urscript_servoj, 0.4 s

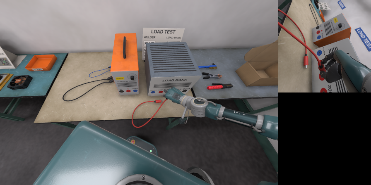R joints 85 50 -125 118 -15 -15 58, 465 -31 105, 48 16 -86, 9 97 23, 12, tips 13 31 124, 27 58 126, 1 57 125, -10 43 56, -22 42 51. Torso joints 767. Base. Head 24 60. Camera 114 23 671, 45 21 -87, 41 -91 0
servoj([1.4756, 0.8803, -2.1828, 2.0540, -0.2647, -0.2570, 1.0038])
rq_move(224)
set_thumb([0.013, 0.031, 0.124])
set_index([0.027, 0.058, 0.126])
set_middle([0.001, 0.057, 0.125])
set_ring([-0.010, 0.043, 0.056])
set_little([-0.022, 0.042, 0.051])
set_torso([0.767])
set_base([0.000, 0.000, 0.0000])
set_head([0.4214, 1.0467])

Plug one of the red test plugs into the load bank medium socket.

servoj([1.4086, 0.9838, -2.0320, 1.9234, -0.3920, 0.1968, 0.8924])
rq_move(254)
set_thumb([0.020, 0.069, 0.105])
set_index([0.019, 0.031, 0.113])
set_middle([0.006, 0.044, 0.117])
